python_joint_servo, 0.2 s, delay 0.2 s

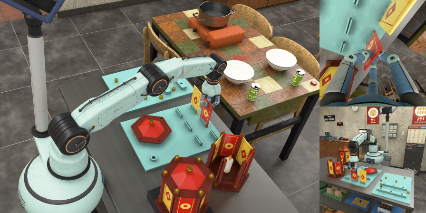R joints -8 63 37 -1 73 10, 699 98 964, 5 -1 -100, 100 -3 5, 0, tips 0 -9 147, 5 5 146, -6 5 145. Torso joints 312. Base. Camera -200 -917 2186, 38 62 -69, 89 -45 8
arm.servo_j([-0.143, 1.100, 0.643, -0.025, 1.268, 0.178])
arm.gripper.move(0.000)
arm.move_thumb(0.000, -0.009, 0.147)
arm.move_index(0.005, 0.005, 0.146)
arm.move_middle(-0.006, 0.005, 0.145)
torso.move(0.312)
base.move(0.000, 0.000, 0.000)

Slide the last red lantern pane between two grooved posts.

arm.servo_j([-0.139, 1.051, 0.594, -0.024, 1.364, 0.172])
arm.gripper.move(0.005)
arm.move_thumb(0.000, 0.006, 0.137)
arm.move_index(-0.012, -0.007, 0.133)
arm.move_middle(0.009, -0.006, 0.134)
